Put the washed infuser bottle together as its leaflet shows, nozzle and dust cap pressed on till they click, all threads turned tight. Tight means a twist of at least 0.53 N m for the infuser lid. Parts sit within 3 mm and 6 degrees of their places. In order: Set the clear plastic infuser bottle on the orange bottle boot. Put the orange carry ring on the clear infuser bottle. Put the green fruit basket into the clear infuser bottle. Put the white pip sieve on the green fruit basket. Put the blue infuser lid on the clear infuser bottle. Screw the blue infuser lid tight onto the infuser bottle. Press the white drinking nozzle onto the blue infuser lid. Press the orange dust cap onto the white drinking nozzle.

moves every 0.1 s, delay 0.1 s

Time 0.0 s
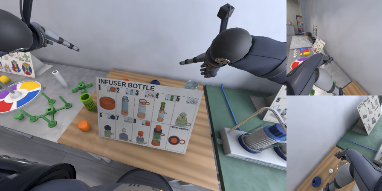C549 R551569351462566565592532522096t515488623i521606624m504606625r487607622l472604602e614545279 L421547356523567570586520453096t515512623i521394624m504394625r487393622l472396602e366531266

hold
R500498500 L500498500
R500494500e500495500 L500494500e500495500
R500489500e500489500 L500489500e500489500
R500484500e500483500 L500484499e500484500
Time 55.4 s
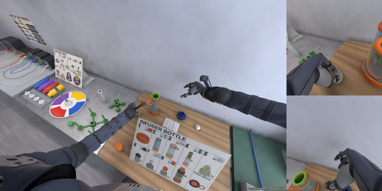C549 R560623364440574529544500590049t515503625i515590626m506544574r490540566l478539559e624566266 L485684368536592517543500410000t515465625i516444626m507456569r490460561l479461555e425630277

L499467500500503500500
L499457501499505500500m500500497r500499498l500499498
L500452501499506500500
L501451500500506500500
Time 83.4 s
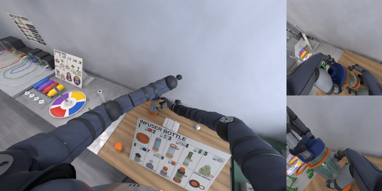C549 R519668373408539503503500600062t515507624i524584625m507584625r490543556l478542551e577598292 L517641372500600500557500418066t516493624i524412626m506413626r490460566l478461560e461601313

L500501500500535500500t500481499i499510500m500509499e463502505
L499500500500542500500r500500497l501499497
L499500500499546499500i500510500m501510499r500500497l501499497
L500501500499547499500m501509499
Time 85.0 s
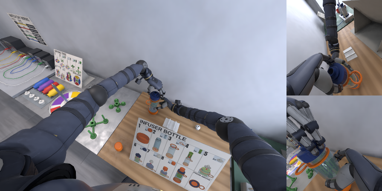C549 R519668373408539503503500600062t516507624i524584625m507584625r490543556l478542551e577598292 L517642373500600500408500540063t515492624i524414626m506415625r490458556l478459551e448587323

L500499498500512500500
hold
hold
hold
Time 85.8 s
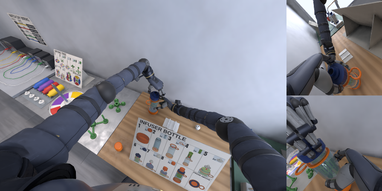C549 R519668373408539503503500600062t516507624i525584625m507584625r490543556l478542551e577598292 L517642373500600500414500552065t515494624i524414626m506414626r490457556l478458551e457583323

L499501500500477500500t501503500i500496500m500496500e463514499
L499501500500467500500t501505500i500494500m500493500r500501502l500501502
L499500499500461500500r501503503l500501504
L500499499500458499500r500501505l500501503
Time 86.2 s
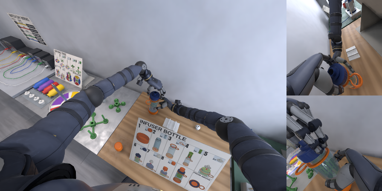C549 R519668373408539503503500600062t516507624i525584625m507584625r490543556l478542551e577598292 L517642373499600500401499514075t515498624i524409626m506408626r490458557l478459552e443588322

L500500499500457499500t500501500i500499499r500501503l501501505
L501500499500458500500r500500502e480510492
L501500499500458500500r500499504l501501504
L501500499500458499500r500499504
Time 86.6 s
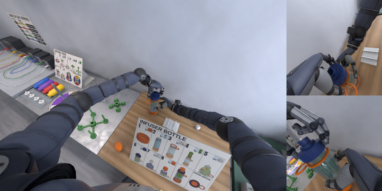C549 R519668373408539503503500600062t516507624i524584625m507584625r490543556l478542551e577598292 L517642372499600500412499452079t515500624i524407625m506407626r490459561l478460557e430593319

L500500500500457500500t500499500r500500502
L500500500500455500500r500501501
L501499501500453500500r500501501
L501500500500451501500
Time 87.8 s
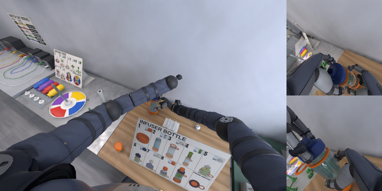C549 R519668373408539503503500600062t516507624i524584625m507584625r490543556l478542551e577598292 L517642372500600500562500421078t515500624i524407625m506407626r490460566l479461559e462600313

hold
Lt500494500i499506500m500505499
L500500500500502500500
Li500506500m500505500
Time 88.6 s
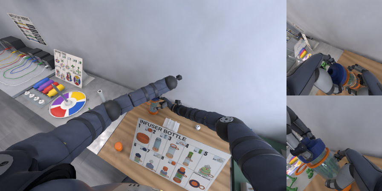C549 R519668373408539503503500600062t516507624i524584625m507584625r490543556l478542551e577598292 L517642372500600499559500419065t516493624i524413625m506413625r490460566l479461559e461601314

L500501500500510500500t500488500i500508500m500505500r500500497l500500498e488500503
L500501499500517500500t500481499i499510500m500507499l501500497
L499501500500527500500i499510500m500508499r500500497
L500501500500538499500t500482499i499511500m500509499r500500497l501499497
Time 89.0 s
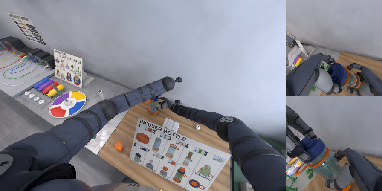C549 R519668373408539503503500600062t516507624i524584625m507584625r490543556l478542551e577598292 L517642373499600500542500409063t516491624i524414625m506414625r490460563l479461557e456601315

L500501500500547499500r500500497e454498504
L499501499499552500500r500500497l500500498
L499501499499554500500r500500497l500500498
L500501500500553499500
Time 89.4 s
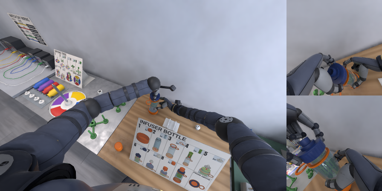C549 R519668373408539503503500600062t516507624i524584625m507584625r490543556l478542551e577598292 L517642372499600499471499404062t516492625i524415625m505414625r490460560l479460554e438600316

L501501500500549499500t499482498r500499498l500499498
L501501500499545499500e488482508
L500501500499543499500
L499501501500541499500r499499498l500499499
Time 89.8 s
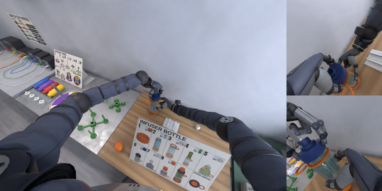C549 R519668373408539503503500600062t516507624i524584625m507584625r490543556l478542551e577598292 L517642372499600500415499448062t515492624i524415625m505414625r490459558l479459552e429594319

L500500501500541500500
L500500500499543500500
L501501500499545500500m501508499r500498499
L501500500500542500500e547481508
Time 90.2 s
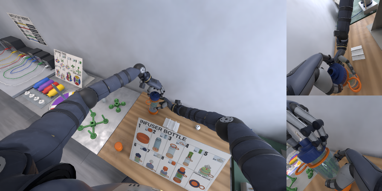C549 R519668373408539503503500600062t516507624i524584625m507584625r490543556l478542551e577598292 L517642373500600499400500509062t515492624i524415625m506415625r490458556l478458551e437590322

L501500500500537500500
L500500500500525500500
L501500499500511500500
Rt502544490i497477497m499480496
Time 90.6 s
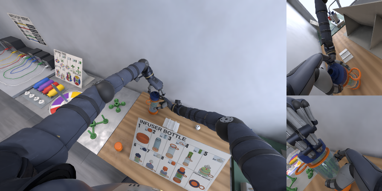C549 R519668373408539503503500600062t516507624i524584625m507584625r490543556l478542551e577598292 L517642373500600499415501552062t515492624i524415625m506415625r490457556l478458551e456582324

hold
Lt501482499i499509500
L500500500500499500500t500491500i500504500m500504500
Lt500501500i500499500m500499500
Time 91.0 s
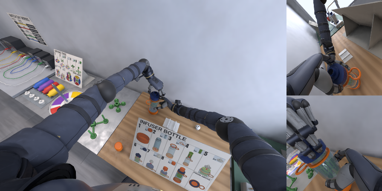C549 R520668373408539503503500600062t515507624i523584625m506584625r490543556l478542551e577598292 L517642373500600499415500553062t515492624i524415626m506415625r490457556l478458551e458582324

L500500500500495500500t500502500i500498500m500498500
L500500500500490500500t500502500i500497500m500497500
L499501500500481500500t500503500i500496500m500496500
R500500500500500500500 L499501500500471500500t500506500i500494500m500494500r500502502l500501501e456513498
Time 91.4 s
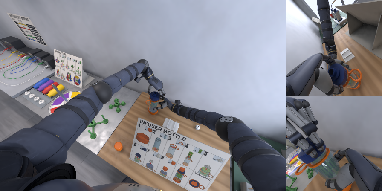C549 R519668373408539503503500600062t515507624i523584625m506584625r490543556l478542551e577598292 L517642373500600500409500542068t514496624i524413626m506412625r490457556l478458551e453584324

L499500500500464500500t501505500r500501504l501503503
L499500499500460499500t500502500r500502507l501502505
L500500499501459499500l500501503
L501500499500460500500t500499500r500500504l500500502e476506493
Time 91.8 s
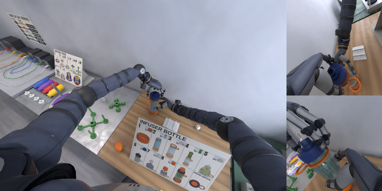C549 R519668373408539503503500600062t515507624i523585625m506584625r490543556l478542551e577598292 L517642373499600500401499488078t515500624i524407626m506407625r490459561l479461555e435588322

L501499499500461500500r500500502l500500502
R500501500 L501500500500460500500r500500502
L501500500500459499500r500500502
L500500500500458500500r500500502l501500502
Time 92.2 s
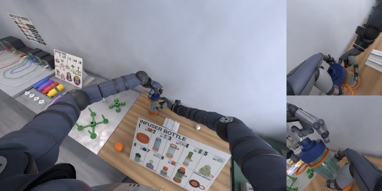C549 R519668373408539503503500600062t515507624i523585625m506584625r490543556l478542551e577598292 L517642372500600500425499433078t515500624i524407626m506407625r490459564l478461557e428591320

L500500501500454500500r500501501
L501500501500450501500
L501500500500448501500l500500501
L500501500500447501500e547505498
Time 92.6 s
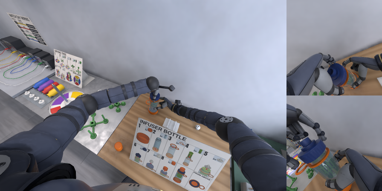C549 R519668373408539503503500600062t515507624i523585625m506584625r490543556l478542551e577598292 L517642373501600500487500401078t515500624i524407626m506407625r490460566l479461559e436596318

L500501500500447501500
Rt502543490i499477497 L500500501499447501500
L500501499498447501500e557484497
L500501499499449502500e554468501
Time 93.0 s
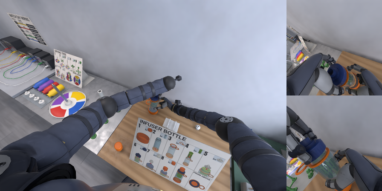C549 R519668373408539503503500600062t515507624i524585625m506584625r490543556l478542551e577598292 L517642373502600500562499422078t515500624i524407626m506407625r490460566l479461560e457598316

L500499500500457502500e547466500
L500499499500468501500e538473496
L499499499499482500500
hold
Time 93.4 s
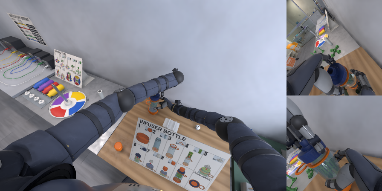C549 R519668373408539503503500600062t515507624i524585625m506584625r490543556l478542551e577598292 L517642373500600500595500468078t515500624i524407626m506407625r490460566l479461560e477586316

L499500500500499500500
hold
R500500500
Lt500496500i500502500m500503500
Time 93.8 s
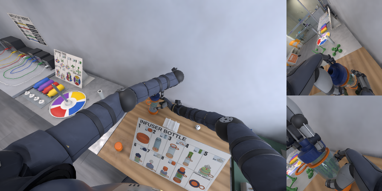C549 R519668373408539503503500600063t515507624i524585625m506584625r490543556l478542551e577598292 L517642373500600500596500471078t515500624i524407626m506407625r490460566l479461560e479584315

L500500500500501500500t500495500i500504500m500505500
L500500500500502500500t500495500e497498503
L500500500500502500500t500495500i500504500m500505500e496496504
L500500500500502500500t500495500i500504500m500505500e496497503
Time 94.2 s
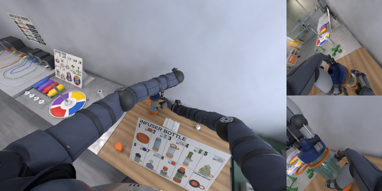C549 R519668373408539503503500600063t515507624i524585625m506584625r490543556l478542551e577598292 L517642372500600500595500469069t515495624i524411626m506411625r490460566l479461560e478584316

L500500500500503500500t500495500i500504500m501500500e495498503
L500500500500503500500t500499500i500499500m500501500e496498503
L500501500500507500500t500493500i499502500m500503499l500500499e490499505
L500501500500514500500t500487500i499506500m500508499r500500497l500500498e482498509
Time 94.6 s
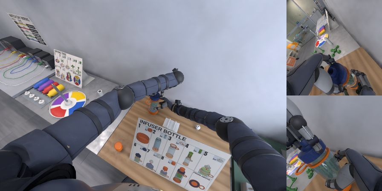C549 R519668373408539503503500600062t515507624i524585625m506584625r490543556l478542551e577598292 L517642372500600500594500465066t516493624i524412626m506412626r490460566l479461560e476583317

L500501501499525500500t500482499i499510500m500510499l501500497
L499501500499534500500r500500497e461498514
L499501500500542500500t500482499i500509500m500510499r500500497l501499497
L499501500500548499500r500500497
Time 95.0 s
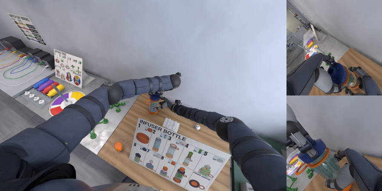C549 R519668373408539503503500600062t515507624i524585625m506584625r490543556l478542551e577598292 L517642373500600500571500429063t515491625i524414626m506414625r490460563l479461557e464582322

L500501500499550499500r500500497l500500498
L500501500499550500500t500482498r500500497l500500498
L501501500500550500500
L501501500500550499500r500499498l500499498e459491500
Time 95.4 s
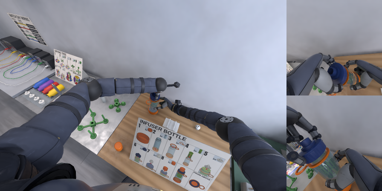C549 R520668373408539503503500600063t515507624i524585625m506584625r490543556l478542551e577598292 L517642373499600499502499400062t515491625i524414626m505414625r490460559l479460554e443580326

L500501500500548499500
L500501500499545499500
L500501500499541499500m501510499r499499499l500499499e486488501
L500501500500536499500
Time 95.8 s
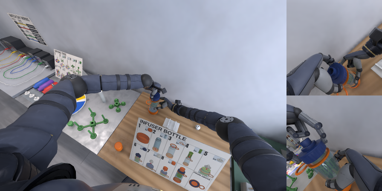C549 R520668373408539503503500600063t515507624i524584625m506584625r490543556l478542551e577598292 L517643372499600499437499423062t515491624i524414626m505414625r490459558l479459552e429576326

L500501500500532500500
L500501501500531500500r500499499l500499499
L501500501500531500500
L501500500499532500500
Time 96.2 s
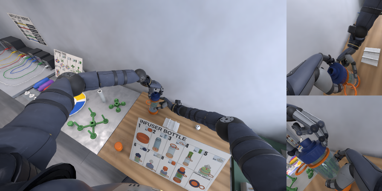C549 R519668373408539503503500600062t515507624i524584625m506584625r490543556l478542551e577598292 L517642373499600500408500462062t515491624i524414626m506414625r490458556l478458551e428574326

L501500500499534500500
L501500500500539500500e531517498
L500500500500543500500
L500500499500540500500
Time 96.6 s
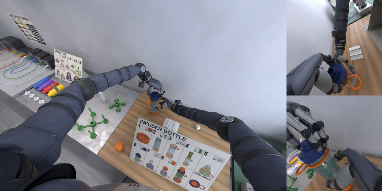C549 R519668373408539503503500600062t515507624i524584625m506584625r490543556l478542551e577598292 L517642373499600500401500515062t515491624i524414626m506414625r490458556l478458551e437580325

L501500499500533500500
L501500499500520500500
hold
hold
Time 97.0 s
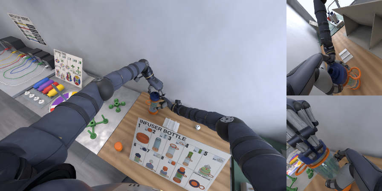C549 R519668373408539503503500600062t515507624i524584625m506584625r490543556l478542551e577598292 L517642373500600500415501552062t515492624i524415626m506415625r490458556l478458551e455579325

hold
Lt500485499i499506500m500507499r500499500
L501500500500498500500t500494500i500502500m500503500
L501500500500493501500t500501500i500499500m500499500r500501500
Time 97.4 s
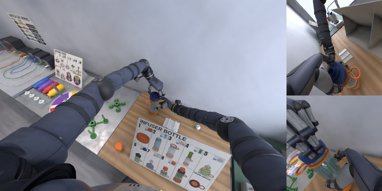C549 R519668373408539503503500600062t515507624i524584625m506584625r490543556l478542551e577598292 L517642372500600500415501552063t515492624i524415626m506415626r490458556l478458551e457579325

L499500500500487501500t500502500i500498500m500498500r500501500
L498501501501477500500t501502500i500496500m500496500
L499501501501467500500t501503500i500495500m500495500e453503500
L499500500500463499500t501506500i500495500m500494500r500501502l500501501
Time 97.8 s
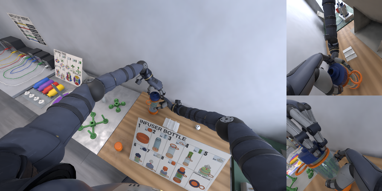C549 R519668373408539503503500600062t515507624i524584625m506584626r490543556l478542551e577598292 L517643373499600500404499527069t514496624i524412626m506412626r490458556l478458551e446581325

L500499499500462499500t501505500r500501506l501502505
L500500499500463500500t501502500r500501505l500502504
L501499500500465500500i500499500l501502506
L501500500500466499500r500500502e487499498
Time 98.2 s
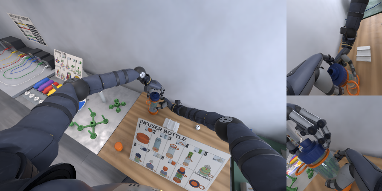C549 R519668373408539503503500600062t515507624i524584625m506584626r490543556l478542551e577598292 L517643373499600500404499472078t515500624i524408626m506407626r490460561l478460555e430580325

L500500499500465499500r500500502l501501504e493507497
L499500500500464500500r500500502
L500499501500463500500r500500502
L501500500500459500500r500500502
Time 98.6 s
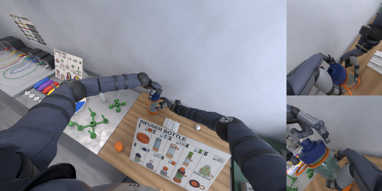C549 R519668373408539503503500600062t515507624i524584625m506584626r490543556l478542551e577598292 L517643372500600499432500427078t515500624i524407626m506407626r490460564l479461559e427581324

L501500500500454501500r500500502
L501500501500450501500
L501500501501448501500e542508500
L500500500500448501500
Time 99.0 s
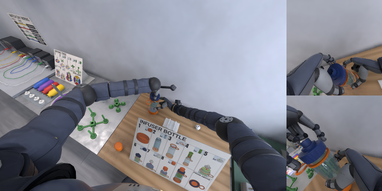C549 R519668373408539503503500600062t515507624i524584625m506584626r490543556l478542551e577598292 L517643373501600499496499400078t515500624i524407626m506407626r490460566l479461560e436586323

L500500501500448501500
L500501500499448501500
L500501499499448502500e558490491
L500501498499454502500e554477494
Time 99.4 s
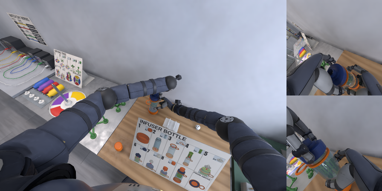C549 R519668373408539503503500600062t515507624i524584625m506584626r490543556l478542551e577598292 L517643373501600500568499426078t515500624i524407626m506407626r490460566l479461560e457589321

L500499499500464501500e543477494
L499499499500476500500
hold
hold
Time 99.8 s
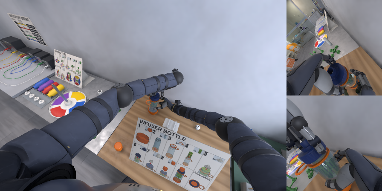C549 R519668373408539503503500600062t515507624i524584625m506584626r490543556l478542551e577598292 L517643373500600500594500466078t515500624i524407626m506407626r490460566l479461560e475581318

hold
hold
Lt500494500i499503499m500505499
L500500500500501500500
L500500500500502500500t500494500i500504500m500505500
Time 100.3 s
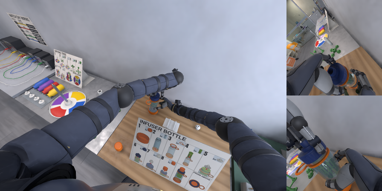C549 R519668373408539503503500600062t515507624i524584625m506584626r490543556l478542551e577598292 L517643372500600500594500465076t515499624i524408626m506408625r490460566l479461560e476581318

L500500500500503500500t500495500i500506500m500505500
L500500500500503500500t500495500i500506500m500505500
L500500500500503500500t499499500i500501500m501500500
L501501500500508500500t500493500i500502500m500502500r500500499
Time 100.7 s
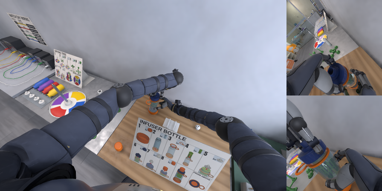C549 R519668373408539503503500600062t515507624i524584625m506584626r490543556l478542551e577598292 L517643373500600500592500462065t516493624i524413625m506413625r490460566l479461560e475581319

L501501500500515500500t500486500i500505501m500505500r500500497l500500498
L500501500500525500500t500481499i499509500m500509499l501500497e471499511
L499501500500535500500t500483499i499510500r500500497
L499501500499543500500t500483499i499511500m500510499r500500497l501499497
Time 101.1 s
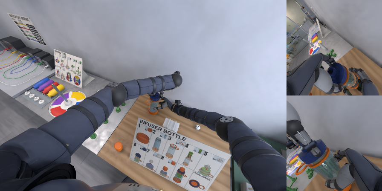C549 R519668373408539503503500600062t515507624i524585625m506584626r490543556l478542551e577598292 L517643373500600500581500442063t516491625i524412626m506413625r490460564l479461558e467582321

L500501501499547500500i500510500r500500497
L500501500500548500500t500483498r500500497l500500498e453491508
L500501500500548499500t500482498m501508499r500500497l500500498
L500501500499549499500
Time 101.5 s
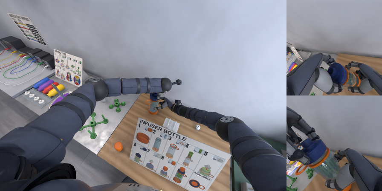C549 R520668373408539503503500600062t515507624i524585625m506584626r490543556l478542551e577598292 L517643373499600500525500403062t516491625i524414626m505414625r490460560l479461555e447579326

L500501500499549499500e462489500
L500501500500548499500r500499498l500499498
L501501499500547500500e480484501
L501501500499541500500
